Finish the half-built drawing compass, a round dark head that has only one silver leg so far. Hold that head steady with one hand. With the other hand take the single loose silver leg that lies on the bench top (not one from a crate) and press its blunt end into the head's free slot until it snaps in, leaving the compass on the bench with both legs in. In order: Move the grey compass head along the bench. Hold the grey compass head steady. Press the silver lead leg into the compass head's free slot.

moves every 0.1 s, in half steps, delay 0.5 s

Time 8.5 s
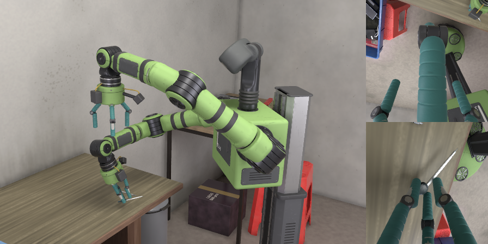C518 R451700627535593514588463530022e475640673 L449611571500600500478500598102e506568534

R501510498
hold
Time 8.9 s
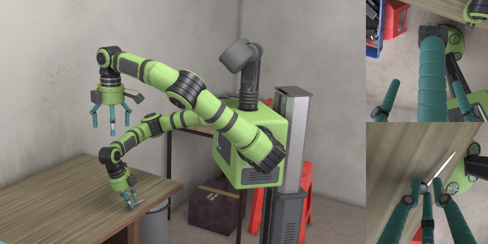C518 R456703624530593523577462551022e474640671 L449611571500600500478500598102e506568534

R502500501500500500512 L501522514507492498460
L503548528515486494460
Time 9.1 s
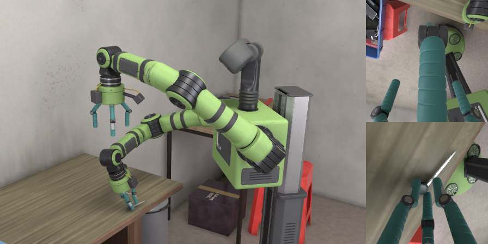C518 R457704624530593523577462552022e474640671 L449611572500600500478500598102e506568534

R500500500 L506586549520478491460
R498498499 L507610563522476489460e476536485
R495488496 L508628572522476489480e472542493
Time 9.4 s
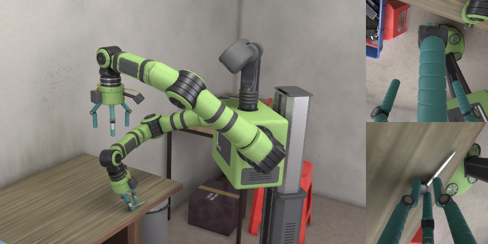C518 R457705624530593523577462552022e474640671 L449611571500600500478500598102e506568534

R493474496 L510632576520476488500e470548499
R487458503499506504500 L510632576520478488500e465558505
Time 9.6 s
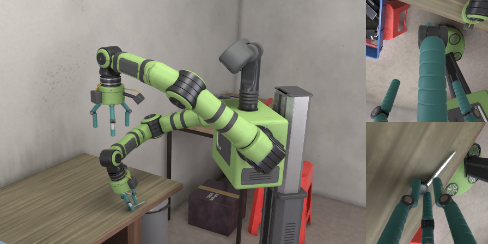C518 R457705624530593523577462552023e474640671 L449611572500600501477499597100e506568533

R486448517498512509500e500462531 L510632576520478488500e465562510
R489450548495528522500e517452574 L510632576520480488500e466566516
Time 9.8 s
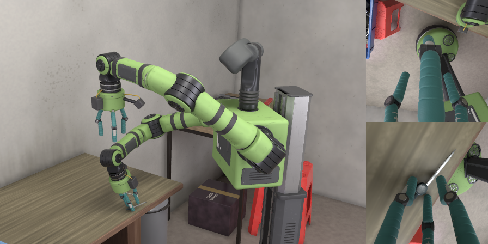C518 R457705624530593523577462552034e474641671 L449618575502600507472494596059e504570532

R493458577493542531504e543450611 L512632577517480488500
R502474598488552537500 L512632577517482488500
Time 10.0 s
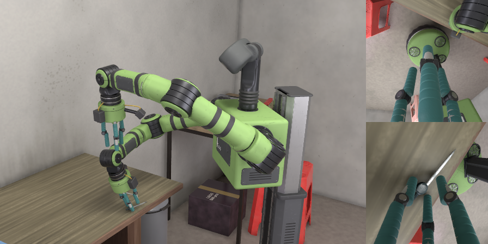C518 R457704624530593523577462552034e474640671 L449628581505599513464489593039e502574531

R506488603485556537500 L512632577517482488500
R506506596485552534500 L510634573517482488500
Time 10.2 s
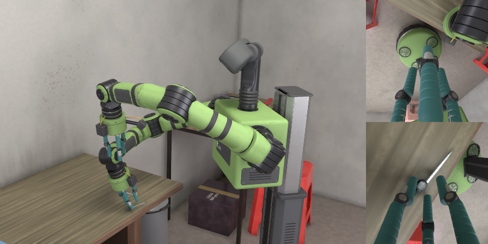C518 R456701623530593523577463551034e473639671 L450640588507598519457486589039e499579531

R506516583484546528500 L508632572515482489500
R504528561489534520500 L509622567513484490500
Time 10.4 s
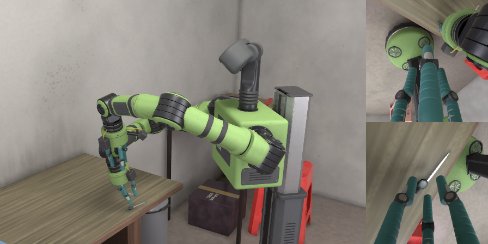C518 R454696626526594520582467547034e474635675 L451651594509596525451482586039e496584533

R505532541493522512500 L510608560510488490500
R502524520 L509584546508492494500
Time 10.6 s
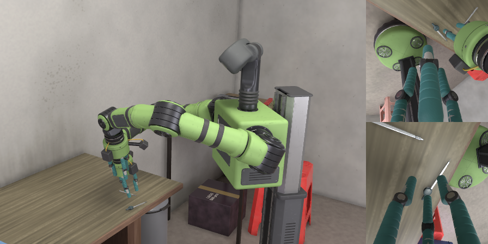C518 R454694634518597514591478535038e479631686 L452662601512595531446480582039e493591535

R501512508499504502500 L504564532
L503536518
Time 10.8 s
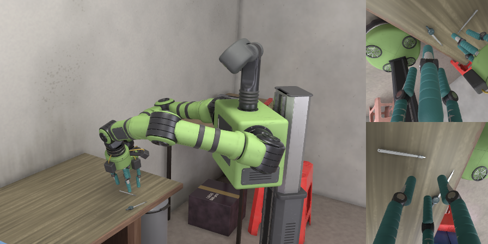C518 R455694643509599507597490520038e487629697 L453674607513592536441478578039e490599538

hold
hold
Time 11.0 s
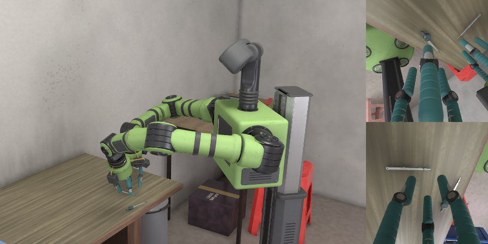C518 R455696649502600502600497508038e494628704 L454685613515590540436478574039e489608542

hold
hold
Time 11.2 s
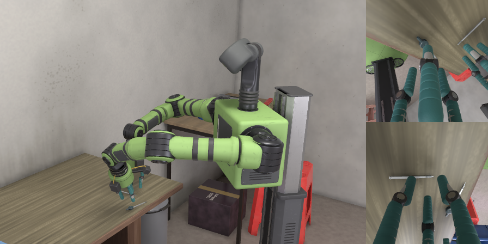C518 R456698651500600500600500504038e497628706 L455693618516589543434477571039e489615545

R500510500 L500508503
R500520500 L501518508500502500500
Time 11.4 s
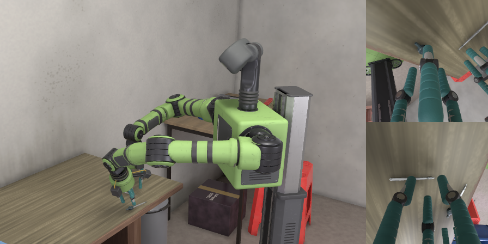C518 R455699652500600500600500504038e497628706 L455697620516588544433477571039e489619547

R502530501 L503526513
R502530501 L504528514
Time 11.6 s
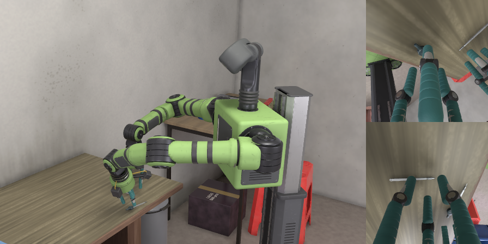C518 R455699652500600500600500503038e497628706 L455698621516588544433477571039e489619548

R502528501 L504526511
R500524500 L505522509
R500518500 L502516507
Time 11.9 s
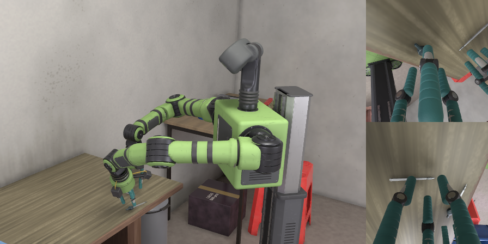C518 R455699652500600500600500503038e497628706 L455698621516588544433477571039e489619548

R500514500 L501512506
R500508500
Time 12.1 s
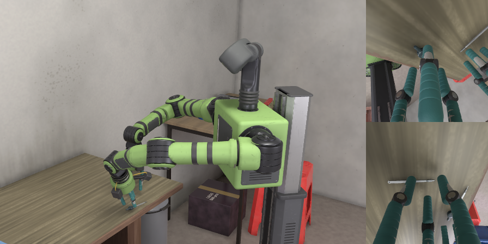C518 R456701652500600500600500504038e497629706 L455699621516588544433477571039e489621549

hold
hold
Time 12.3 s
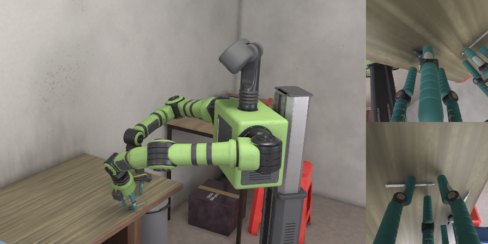C518 R456704652500600500600500504038e497630706 L456702623517588544434477571039e489623550

R499500502500500500490 L500502503503500500500
R499500502500500500490 L500500503504500498490
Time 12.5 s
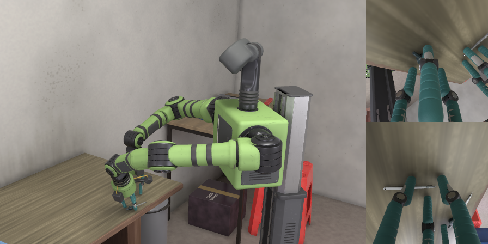C518 R456706652500600500600500504038e497631705 L456704623517588544434477571039e490624551

R499500502500500500490 L499500502507500495490
R500500500500500500490 L499500502505500494485
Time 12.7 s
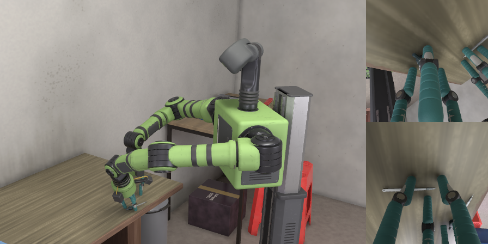C518 R456706652500600500600500504038e497631705 L456704623516588544434477571039e490625552

R500500500500500500480 L498500499504500495500
L500500500504500495500
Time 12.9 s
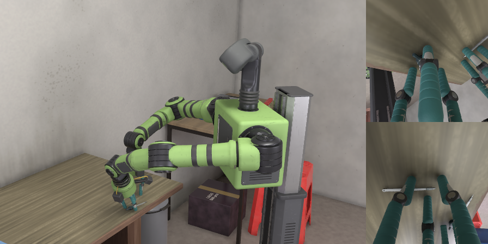C518 R456706652500600500600500504038e497631705 L456704623516588544434477571039e490625552

L500498500
L500500500503500500496
